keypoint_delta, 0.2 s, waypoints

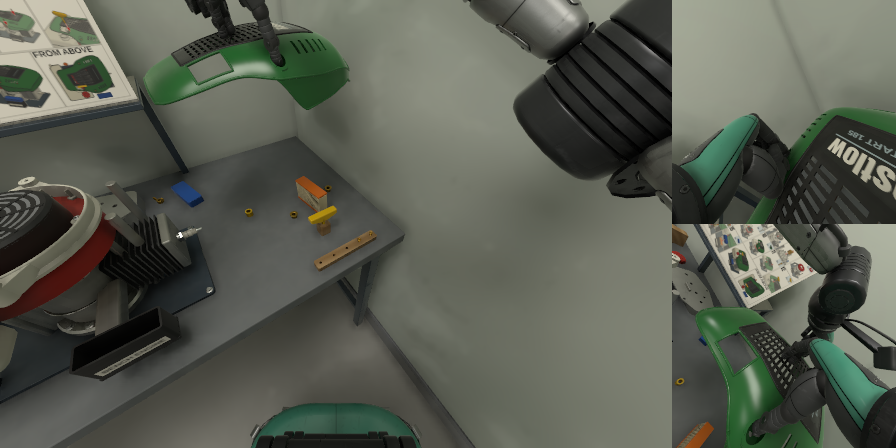R -141 71 460, -7 94 35, -84 -24 49, 96, tips 24 -17 121, 23 95 126, 6 94 125, -10 43 57, -22 42 52. L -215 79 594, 9 94 33, 28 30 -91, 0, tips 21 -44 81, 17 -49 125, 6 -43 74, -10 -40 66, -22 -39 60. Base. Head 0 35. Camera 446, 0 75 66, 100 0 0

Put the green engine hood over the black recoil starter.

R497501504491498507510503494t491515504i501501500m500501500r500499503l501499503 L504499499503501499503501499t499500500i505525487m500500501r500500500l500500500 B464478500 E500500
